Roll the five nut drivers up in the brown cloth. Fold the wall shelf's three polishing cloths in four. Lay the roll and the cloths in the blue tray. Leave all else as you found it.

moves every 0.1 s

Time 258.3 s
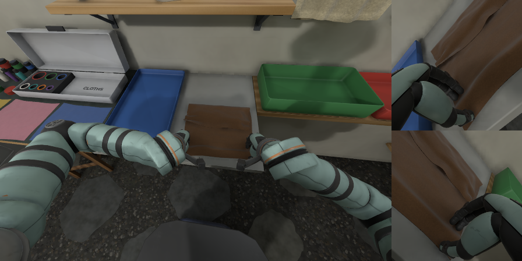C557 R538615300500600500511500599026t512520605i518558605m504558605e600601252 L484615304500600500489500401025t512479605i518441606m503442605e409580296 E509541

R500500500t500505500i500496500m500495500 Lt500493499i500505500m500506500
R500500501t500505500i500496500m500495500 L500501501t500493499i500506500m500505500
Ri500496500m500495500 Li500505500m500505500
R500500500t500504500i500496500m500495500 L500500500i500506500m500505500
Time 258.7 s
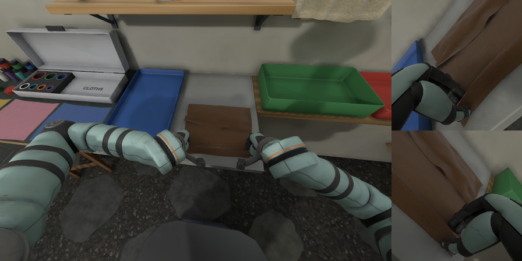C557 R538615300500600500510500599016t512524605i518553605m504552605e599601252 L484615304500600500490500401012t512473604i518447606m503449605e408580295 E509541

R500500500t500505500i500496500m500495500 L500500500t500496500i500506500m500505500
R500500500i500496500m500495500 L500500500i500506500m500505500
R500500500t500505500i500496500m500495500 L500501500t500496500i500506500m500505500
R500500501t501505500i500496500m500495500 L500501500t500496500i500507500m500505500
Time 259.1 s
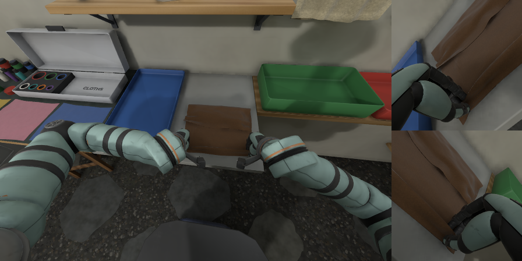C557 R538615300500600499511500599007t512528605i518549605m504547605e599601252 L484615305500600501489501401004t512470604i518453606m503454605e408581295 E509541

Rt500505500i500496500m500495500 L500501500t500496500i500507499m500505500
R499501500t500505500i500496500m500495500 L500501500t500495500i500507498m500505500
Rt500506500i500496500m500495500 Lt500499500m500506500
Ri500495500m500495500 Lt501491497i499507497m500503498
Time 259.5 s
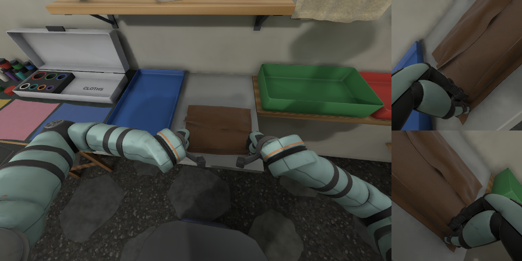C557 R538615301500600500511500599000t512532606i518545606m504543606e599601253 L484615305500600501490501401000t512469605i519457606m503460606e408580296 E509541

Rt501502499i500495499m500500499 L500501500t502479492i498514494m501506496
R500502499i500494498m500500499 Lt504469485i497520490m501508494
R500501499t501512496i499495498m500496498 Lt505468484i498522489m501510494
Rt502523491i498489495m500492496
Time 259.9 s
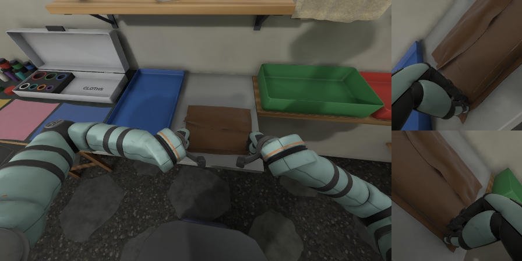C557 R538615301500600499511501599000t512531605i519542605m504543605e599601252 L484615306500600500490501401000t512468605i517457606m504459605e408580296 E509541

Rt504533485i497483491m501489494 L499501499
Rt504534483i497481490m501489494
hold
hold
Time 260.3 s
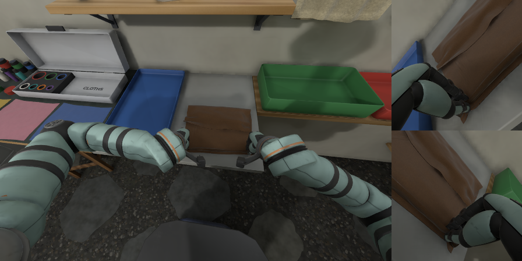C557 R538615301500600499511500599000t513534605i518543606m504541605e599601252 L484615306500600501490501401000t513468605i518458606m503461604e408580295 E509541

hold
R500497499 L500497499
R500493500 L500493500499500500500
R500488501499500500500 L500489503498500500500
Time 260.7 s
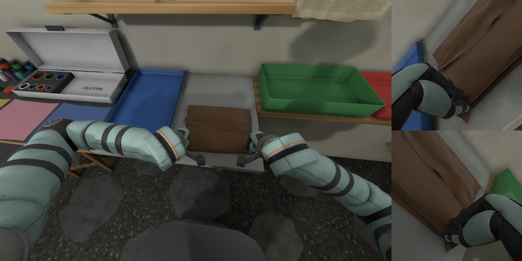C557 R538614301500600499511501599000t513534605i519543606m504541605e599600253 L484613305500600499490499401000t513468605i518458606m503461604e408579295 E509541

R500483501498500500500 L500484504498500500500
R500481503498500500500 L500481504498500500500
R501480504498500500500 L500481505498500500500
R501481505498500501500 L500481507497500501500
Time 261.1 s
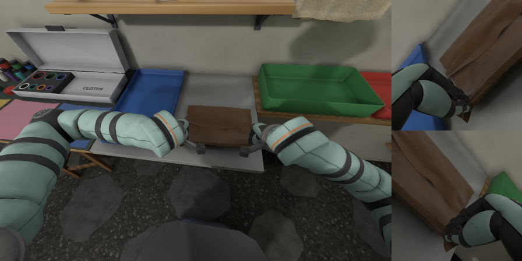C557 R538607303500600496510504599000t513534605i519543606m504541605e600593259 L484607308500600497490497401000t513468605i518458606m503461604e408573298 E509541

R500481506497500501500e504477514 L501482508497500501500
R500481508497501500500e505471516 L501482510497500500500
R501481510497501500500e503475514 L500482511497501500500
R501482511496501501500 L501483512497501500500
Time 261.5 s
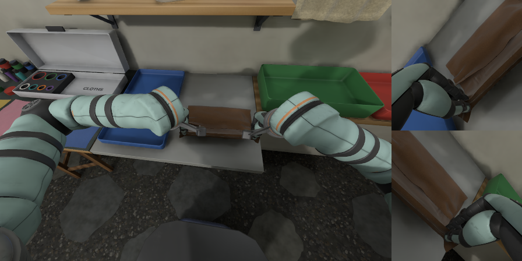C557 R539598307499600491511509599000t513534605i519543606m504541605e602582266 L484599313499600491489491401000t513468605i518458606m503461604e409567300 E509541

R501483512496501501500 L501484513497501500500t504468483
R501486513497500500500 L501486513497501501500
R501488513497500500500 L501488514497500501500
R502490514497500501500 L501490515496500500500e505501502
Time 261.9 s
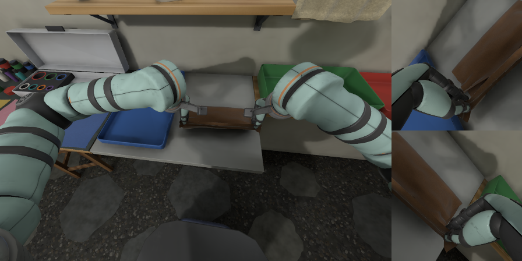C557 R539593313498599485512515598000t513534605i519543606m505541605e601576270 L485593320498599485488485402000t513468605i518458606m503461604e410563301 E509541

R502491516497500501500 L501491516497501500500e506503502
R501492517497501500500 L502492518497501501500e507502502
R502492518497501500500 L502492518497500500500e508501503
R502493518497500500500 L502493518497500500500e508502503
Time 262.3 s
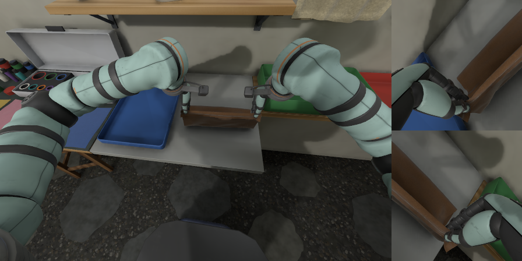C557 R540590321498598479513521597000t513534605i519543606m505541605e598573273 L486590328498598480488479403000t513468605i518458606m503461604e412562302 E509541

R502495518497500501500 L502495519497500501500e510503503
R502497518497500501500 L502496519497500501500
R502500518497500500500 L502499518497500500500
R502501518497500500500e485506507 L502501518497500500500
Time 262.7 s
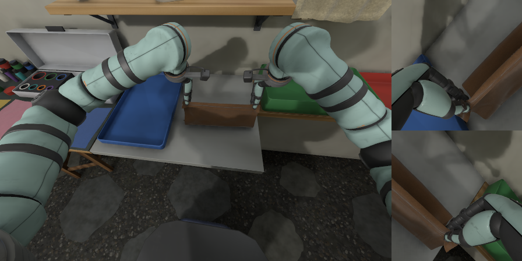C557 R541590329497597475512526596000t513534605i519543606m505541605e593573277 L487590335497597475488474404000t513468605i518458606m503461604e416563303 E509541

R502503518497500500500e483508507 L502503518497500500500
R502505518497500500500e484507506 L502505518497500500500
R503506517497500501500e484506506 L502506518497500501500
R503507516497500501500 L502507516497500501500
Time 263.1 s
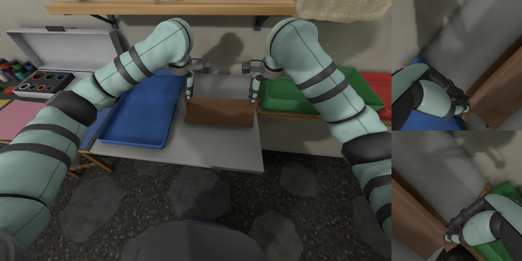C557 R542593338496595468512532594000t513534605i519543606m505541605e587575279 L488593345496595468488468406000t513468605i518458606m503461604e422565304 E509541

R502507515497501500500 L502507515497500500500
R501508514497500500500 L501508515497500500500
R501509513497500500500 L501509514497500500500
R502511512497500500500 L501511513497500501500
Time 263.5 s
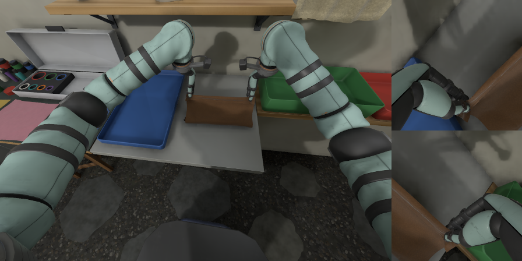C557 R543597344495593463512537592000t513534605i519543606m505541605e581576282 L488597351496593463488463408000t513468605i518458606m503461604e427567305 E509541

R502512511497500501500 L501513512496500501500
R502512510497500501500 L501513510496500500500
R501512508497500500500 L501512508497500500500
R501509505498500500500 L501509505
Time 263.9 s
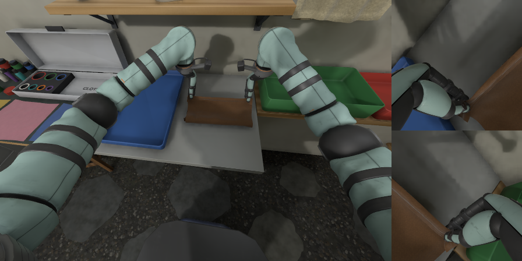C557 R543603349495590457512543590000t513534605i519543606m505541605e576575283 L489604356495590457488457411000t513468605i518458606m503461604e433568305 E509541

R500505503499500500500 L500506503499500501500
R500502501 L500502501
hold
hold
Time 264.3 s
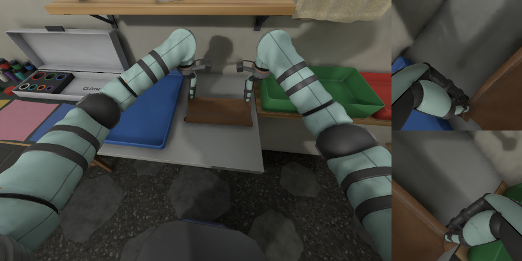C557 R543605351494590457512544589000t513534605i519543606m505541605e574575284 L489605357494590456489456411000t513468605i518458606m503461604e435568305 E509541

hold
hold
hold
R500498497
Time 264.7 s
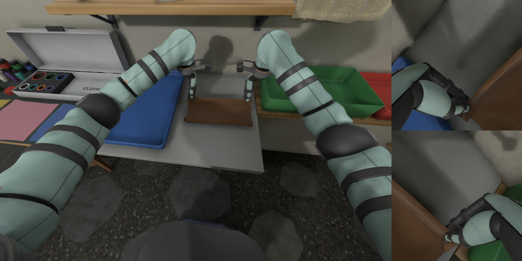C557 R543605350495590457512543589000t513534605i519543606m505541605e574575284 L489605357494590456489456411000t513468605i518458606m503461604e435568305 E509541

hold
hold
hold
R501499500 L499499500501500499500
R501499502501500500500 L500500502
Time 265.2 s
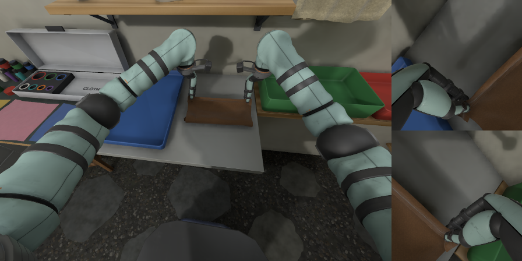C557 R544605350495590457512543589000t513534605i519543606m505541605e574576284 L489605357494590457489456411000t513468605i518458606m503461604e435569305 E509541

R500500503 L500501504502500500500
R501502504502500500500 L500502505
R501503505503500500500 L501503505503500500500
R501504506503500499500 L501504506504500499500
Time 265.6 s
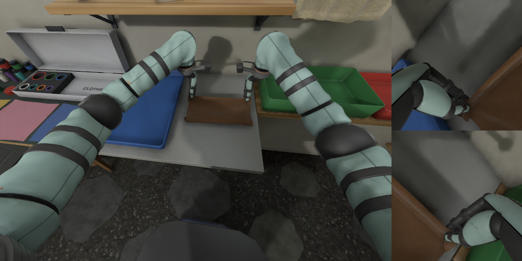C557 R544607353494591460512541591000t513534605i519543606m505541605e574576284 L490607360495591460488459409000t513468605i518458606m503461604e436569305 E509541

R501504506503500499500 L500504506504500499500
R501504506504500500500 L500504505503500499500
R501504505505500500500 L501504505504500499500
R501504504505500499500 L501504505506500500500
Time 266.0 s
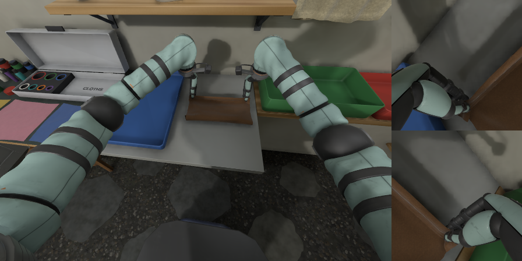C557 R544609357495593465512536593000t513534605i519543606m505541605e573576284 L490609364496593465488465407000t513468605i518458606m503461604e436570305 E509541

R501504504505500499500 L500504504506500500500
R501504504505500500500 L500504503505500499500
R501503502504500500500 L500503503504500499500
R501502500503500499500 L500502502
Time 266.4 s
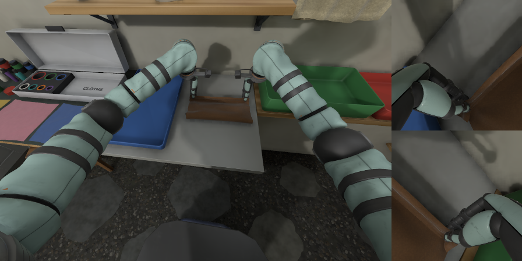C557 R545612359496596471512529595000t513534605i519543606m505541605e574578283 L490612366497596472488472405000t513468605i518458606m503461604e436572304 E509541

L500500500501500500500
R500499499
hold
hold
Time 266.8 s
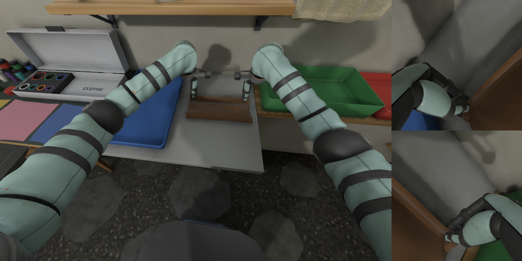C557 R545612360497596472513528595000t513534605i519543606m505541605e574579283 L491612367497596473488473405000t513468605i518458606m503461604e436573304 E509541

hold
hold
L500498498
hold
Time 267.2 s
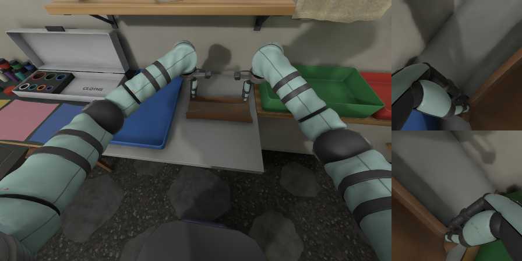C557 R545612360497596472513528595000t513534605i519543606m505541605e574579283 L491612367497596473488473405000t513468605i518458606m503461604e436573304 E509541

L499498498
hold
hold
Lt504469484m501508495
Rt502522490i498488494m499496497 Lt502478490i498513494m501501498
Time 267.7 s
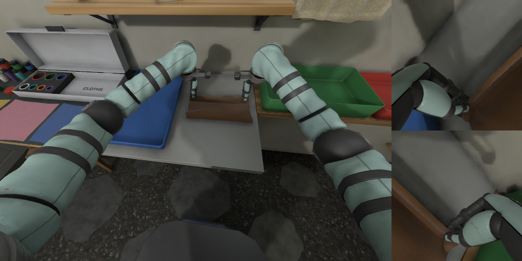C557 R545612360497596472513528595000t513534605i519543606m505541605e574579283 L490612367497596473488473405000t513468605i518458606m503461604e435573304 E509541

Rt501502497i499506500m499509500 Lt500497497i499497499m500489500
Rt500488499i499514500m499513500 Lt499511500i499486501m500482502
Rt500484500i499516500m500517500 Lt499514500i499484500m500485501
Ri500511499m500512500 L500498498t500514500i499486499m500489500
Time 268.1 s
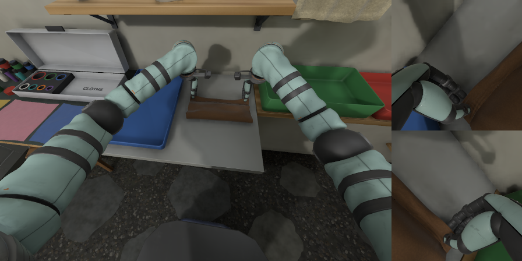C557 R545612360497596472513528595015t513526604i518555606m503553605e574579283 L490612367497596473488473405016t512474605i518447606m504446606e435573304 E509541

Rt500493500i500504499m500506500 Lt500506500i500494499
Rt500498500 Li500499500m500498500
hold
hold
Lt500499500
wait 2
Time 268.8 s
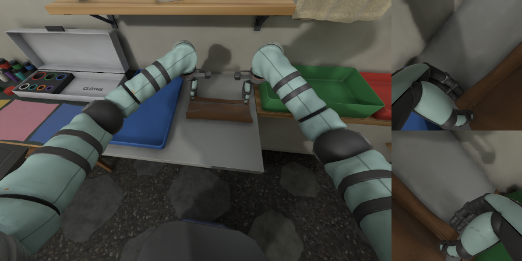C557 R545612360497596472513528595027t513520604i518559605m503559605e574579283 L490612367497596473488473405026t513480604i518441606m504441605e435573304 E509541

R500495499t500494500i500506500m500506500 L500495500t500505500i500495500m500495500
R500491500501500500500t500488500i500512500m500512500 L500491501501500500500t500511500i500489500m500489500
R500488500502500500500t500484500i500516500m500516500 L500488500502500500500t500516500i500484500m500484500
R499486500502500500500t500482500i500517500m500517500 L500487500502500500500t500518500i500483500m500483500
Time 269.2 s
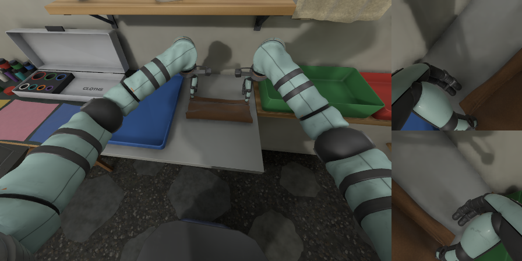C557 R545610360497596474513526596048t513510605i518570605m503570605e574578283 L491610367497597474488474404046t512489605i518431606m504431605e435571304 E509541

R499486499503500500500t500483500i500517500m500518500 L500486499503501500500t500517500i500483499m500482500
R500487498504500500500t500485498i500513499m500514500 L499486498504501500500t500515499i500486499m500485500
R501488495505500499500m500509500 L499488495505500499500t500510498i500491498
R501489491506500499500i500503499 L498489492506500499500
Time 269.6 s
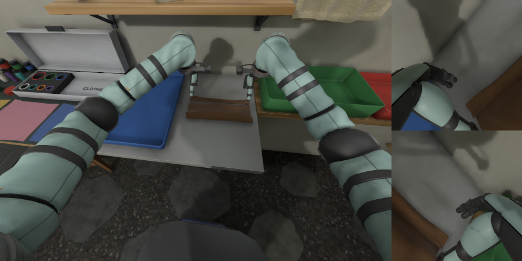C557 R545604359497598481513519597081t513490603i518588604m503589605e576577282 L490604367497598481487481403081t512509604i518412604m504411605e433570305 E509541

R500490487506500499500 L497490487506500499500
R500490484506500499500 L496491484506500499500i500499500
R500492482505500500500 L496492483505500499500
R501494482504500500500 L496494483504500499500
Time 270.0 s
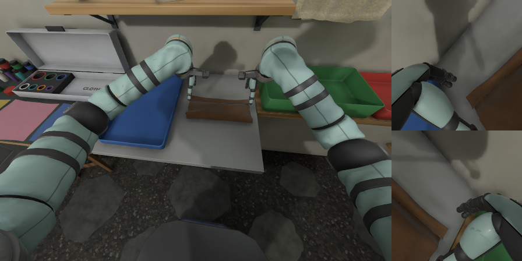C557 R545601353498599490513510599081t513489603i518589604m503590605e583582278 L489601361499599490487490401081t512511603i518410604m504411605e425573303 E509541

R501496485504500499500 L497496486504500500500
R501497489 L498498489
R500498494501500500500 L499498494501500500500
hold
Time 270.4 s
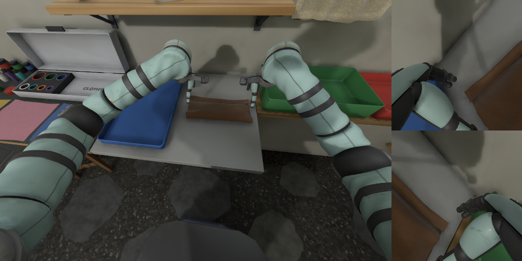C557 R545600350499600493513507599081t513489603i518589604m503590605e586584276 L488601357499600494487493401081t512511603i518411604m504411605e421574302 E509541

R500499499
hold
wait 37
R500498496 L500498496
R499499493501500500500 L501499493501500500500
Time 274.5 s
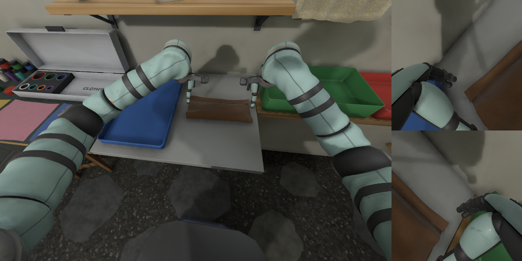C557 R546601350499600493513507599081t513489603i518589604m503590605e586584275 L488601357499600493486493401081t512511603i518411604m504411605e421574302 E509541

R499500490502500500500 L502500490502500499500
R499501488502500500500 L502500487
R499502487502500500500 L502501486502499500500
R499504487502500499500 L502503487503499500500
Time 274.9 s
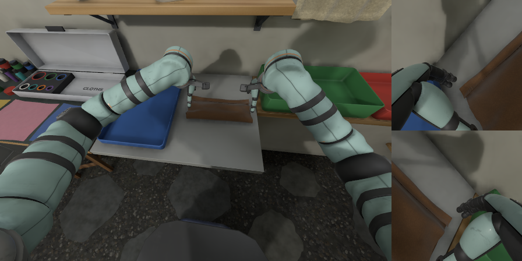C557 R545602345499600496513504599081t513489603i518589604m503590605e588587272 L489602352500600496487496401081t512511603i518411604m504411605e420576301 E509541

R498505489502500499500 L502505488
R498506491502500500500 L501506490502500500500
R499507493502500500500 L501507492
R499509494 L501508493
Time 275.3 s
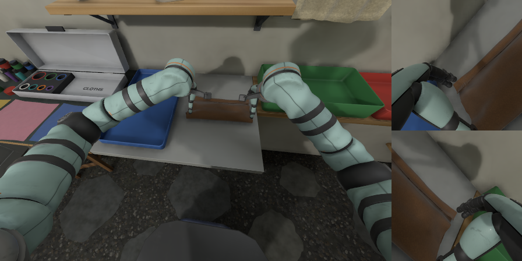C557 R545605342500600499513501599081t513489603i518589604m503590605e590591269 L490604349500600500487499401081t512511603i518411604m504411605e418578300 E509541

R499510495 L501509494
R499511495 L500511495
R499511497 L500512497
R500510499 L501511499
